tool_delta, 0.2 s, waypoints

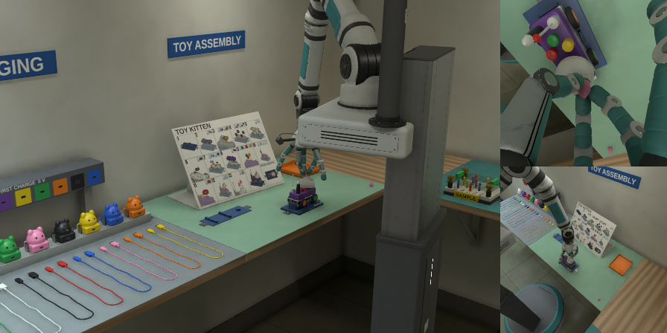R 193 685 2102, 0 100 0, 56 0 83, 10, tips 0 -13 147, 89 -29 145, 8 11 147, -8 10 147, -89 -30 145. Base. Camera 811, 0 30 95, 100 0 0

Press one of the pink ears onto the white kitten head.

R500501503500500500490t500512493i502500499m494490494r506491494l498500499 B500500500
